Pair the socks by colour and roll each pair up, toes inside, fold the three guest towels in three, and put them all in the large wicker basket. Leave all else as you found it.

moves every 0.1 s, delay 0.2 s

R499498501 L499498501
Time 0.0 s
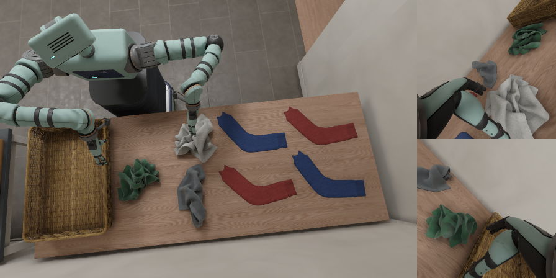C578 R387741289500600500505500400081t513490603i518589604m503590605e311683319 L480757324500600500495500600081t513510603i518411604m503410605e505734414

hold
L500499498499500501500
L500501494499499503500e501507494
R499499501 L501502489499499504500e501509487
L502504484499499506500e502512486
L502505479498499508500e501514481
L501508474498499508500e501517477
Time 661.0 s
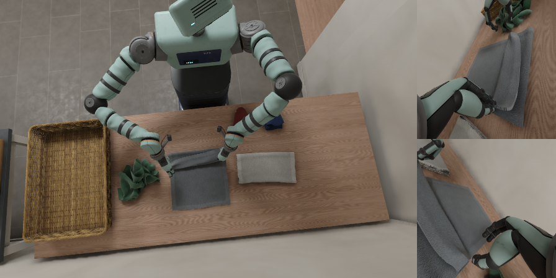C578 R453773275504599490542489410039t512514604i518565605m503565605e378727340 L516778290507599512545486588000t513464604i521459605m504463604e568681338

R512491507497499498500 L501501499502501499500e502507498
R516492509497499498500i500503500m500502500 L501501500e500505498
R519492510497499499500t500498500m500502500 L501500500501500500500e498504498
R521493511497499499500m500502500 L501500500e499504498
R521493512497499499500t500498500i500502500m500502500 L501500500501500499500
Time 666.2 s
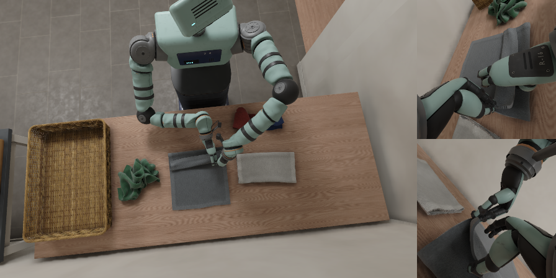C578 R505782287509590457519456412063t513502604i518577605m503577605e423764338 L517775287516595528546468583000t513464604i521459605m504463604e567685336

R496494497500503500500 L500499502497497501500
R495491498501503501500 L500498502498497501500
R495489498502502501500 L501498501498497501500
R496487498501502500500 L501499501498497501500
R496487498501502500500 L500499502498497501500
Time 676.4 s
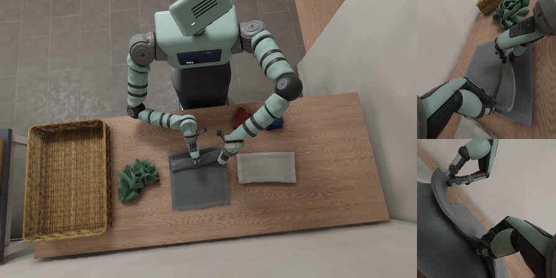C578 R485784283506590456514456411001t513529606i518542606m503542607e408768346 L517773288512597522546475585000t513464604i521459605m504463604e569682338

Rt502522492i498489495m501493496
hold
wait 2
L500499501
R500498501501500500500t502520493 Lt501490497i496507497m500499500
R500497501502500500500 L500499501499500501500t500501499i498499499m499491501
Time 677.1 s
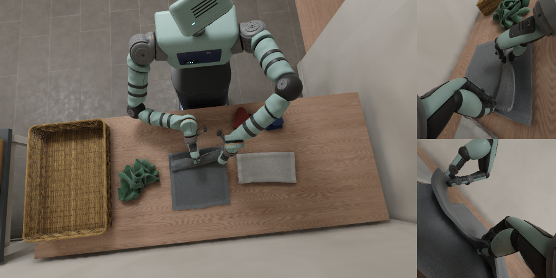C578 R485784283506590456514456411000t512531606i518544606m504542606e408768346 L517773288512597522546475585000t513464604i521459605m504463604e569682338

R500495501502500500500 L501499502t500501500i498499500m499494501
R500494501503500500500 L501499502499500501500t501508500i499493499m500490501
R500493502504500501500 L501498502498500501500t502506501i498496500m500493502
R500491502506500501500 L504498502496500502500t502512500i498491498m500487501
R500488502508500501500 L507498503494499503500t502507500i498495499m500492501
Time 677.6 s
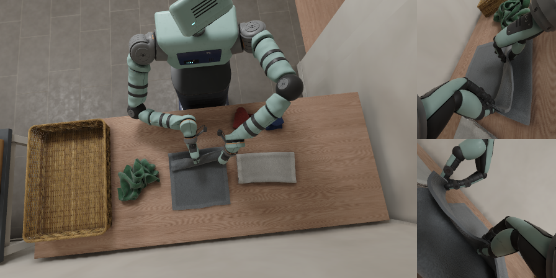C578 R485782284506592461514461409000t512531606i518544606m504542606e409767346 L518774288510597520546478586003t511468604i518452606m503454605e570682338

R500486503510500502500e509495491 L509498504493499504500t501508500i498491498m500487500
R500485503511500502500e511494490 L511497505492499504500t500502500
R501484502511500502500e513495490 L512496506492498504500t499506500i499491498m501486499
R500483501510500502500e514494491 L511495507493498504500t499504500i499496499m501489500
R499484501510500501500e514494491 L511494506492499504500t500507500i499495499m502488500
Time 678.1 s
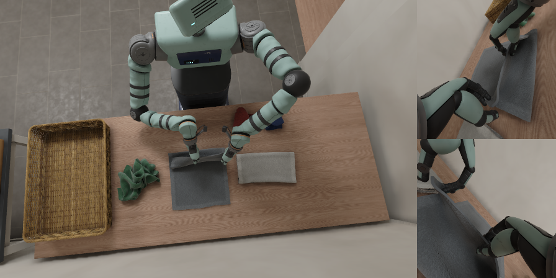C578 R485775285503598479515479403000t512531606i518543606m504542606e415765342 L522773289503600506545493589025t513477604i517437604m503440604e578681342

R499484501510501501500 L512493506492499504500t500506500m502491500
R499487500510501502500 L511494507492498503500t500506500i499500500m502492500
R498490499510500502500 L510494506492498503500t500506500i498502500m501493500
R498495498510500502500 L508496505493498503500i497506500
R499498497510500502500 L505497506494498503500t500504500i497506501m501497501
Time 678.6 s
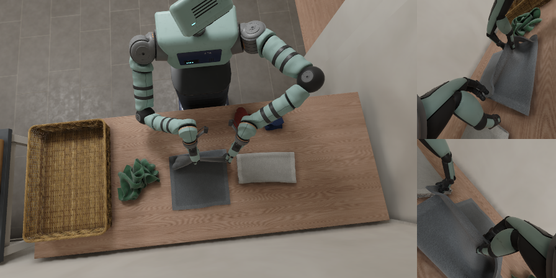C578 R485768285501600499515499401000t513531606i518544606m504542606e423762337 L527770292496600491543510590046t513485604i519425604m504428604e592687349

R500499495511500502500 L503497506494498503500t500503500i500502501m499504501
R500499493511500502500 L503497506494498502500t500503500i501499501
R500500492511500501500 L502497505495499502500i501499501
R500500491510501501500 L501497504496499502500t500503500i501498501m500501500
R500500491509501502500 L500498504497499502500
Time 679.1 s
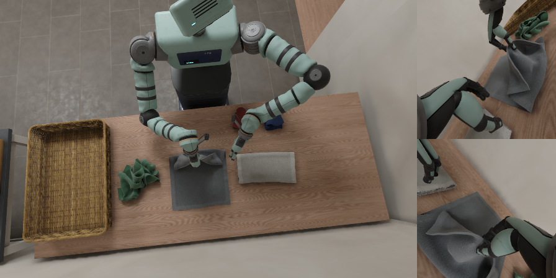C578 R485769282497598520515520403000t513531606i518543606m504542606e429757333 L530769294491598480539522589048t512490604i517430605m503429605e600694354

R500502492509500502500 L499498503497500501500t500503500i500499500m500499500
R500505491509500501500 L499498502i500499500
R500507491509500501500 L499499502498500501500m500498500
R500509491508500501500 L499499502i500499500
R500511492507500501500 Lt500501500i500499500
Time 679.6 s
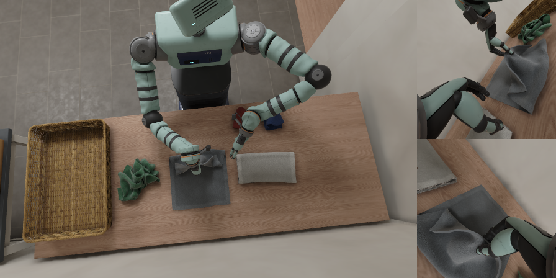C578 R485772277494592538514538409000t513531606i518543606m504542606e434751329 L530768295489596475538527589052t512493604i518428605m504429605e602697355

R499510494505500500500
R499507495503500500500 L499498502499500500500
hold
R499499501500500500500
hold
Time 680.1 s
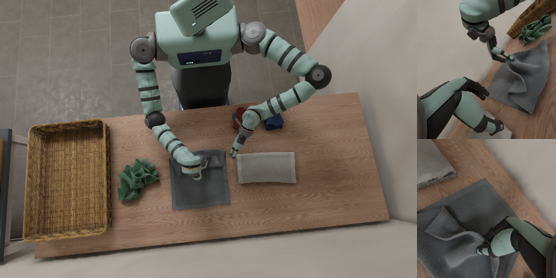C578 R486777274493588546513547413000t513531606i518543606m504542606e438747327 L530768295489596474538528588053t512494604i518428605m504427605e603697356

hold
hold
hold
L499499500
R499498501 L498499500
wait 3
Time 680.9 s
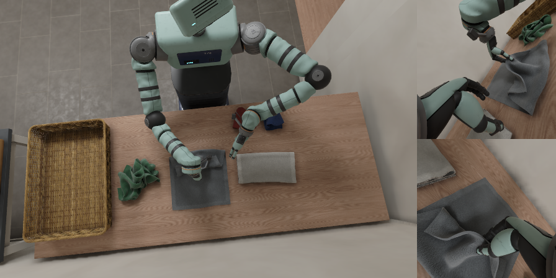C578 R486777273493588546513547413000t513531606i518543606m504542606e438747327 L529769295489596474538528588054t512494604i518428605m504427605e602698355

L494499500499498500500i500499500m500499500
L488499498498496501500t500501500
L482498496496494501500
L477498496495492501500t501502500i500499500m500499500
L476499496495491501500m500499500e478513479
L477499495495491501500i500498500m500498500
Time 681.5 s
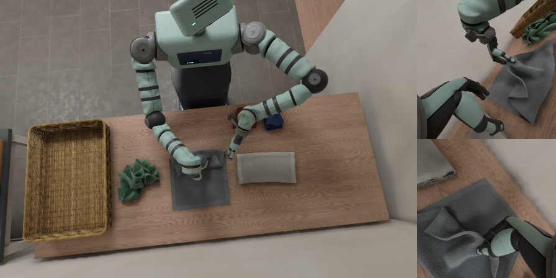C578 R486777274493588546513547413000t513531606i518543606m504542606e438747327 L524769293490595469531532590055t512494604i518427606m504427605e597702349

L478498496495492501500t500501500i500499500
L480499496495491501500t500502500i500499500
L480499496495491501500i500499500
L481499496496491501500m500499500e475513486
L482501496496490500500i500499500
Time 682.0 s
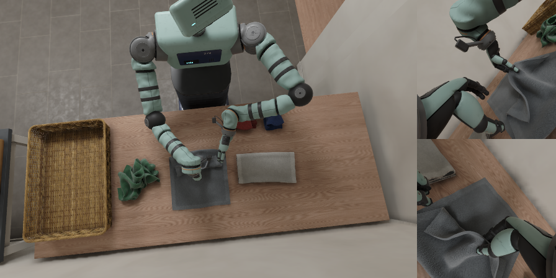C578 R486776273493588546513547413000t513531606i518543606m504542606e438747327 L512769290494591460514541590058t513496604i518425606m504425605e585710340

L483504496495490500500t500501500i500498500m500498500
L483507497495489500500m500499500
L484509497496489500500t500502500m500499500
L486511497496490500500e473521495
L489512497497492499500t500501500
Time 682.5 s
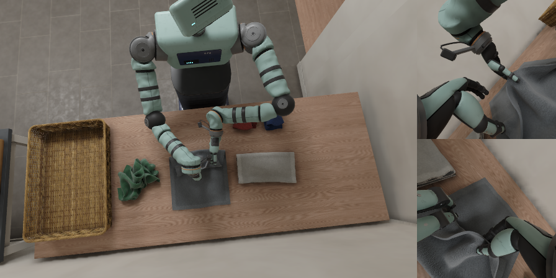C578 R485777273493588546513547413000t513531606i518543606m504542606e438747327 L503771287502588452496548588061t513497604i518423606m504423605e570721334

L492511498498494499500
L496510497498496500500
L499510496498497500500
L500509496498498500500
L500508496499499500500
